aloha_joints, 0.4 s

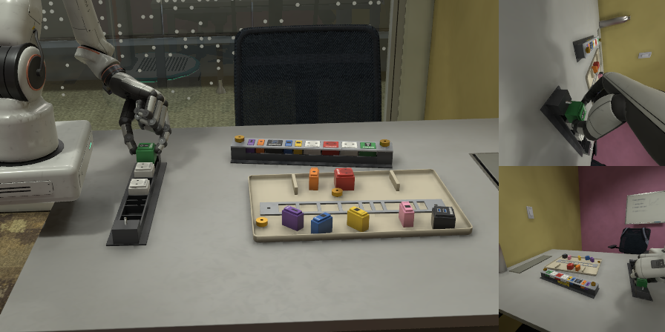R joints -71 27 130 -73 79 79, 306 203 73, -6 -68 -74, 100 -9 0, 21, tips 21 39 176, 21 99 178, 9 64 89, -15 61 79, -31 59 72. Torso joints 504. Base. Camera 420 -1419 741, 8 91 -41, 99 -10 -2
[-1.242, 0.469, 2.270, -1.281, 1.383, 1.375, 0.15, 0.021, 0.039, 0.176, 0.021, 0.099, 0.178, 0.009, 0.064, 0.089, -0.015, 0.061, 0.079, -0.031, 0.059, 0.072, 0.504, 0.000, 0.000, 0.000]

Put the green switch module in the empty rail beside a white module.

[-1.242, 0.515, 2.261, -1.283, 1.354, 1.418, 0.04, 0.022, 0.055, 0.172, 0.023, 0.081, 0.174, 0.009, 0.063, 0.089, -0.015, 0.062, 0.079, -0.030, 0.059, 0.073, 0.504, 0.000, 0.000, 0.000]
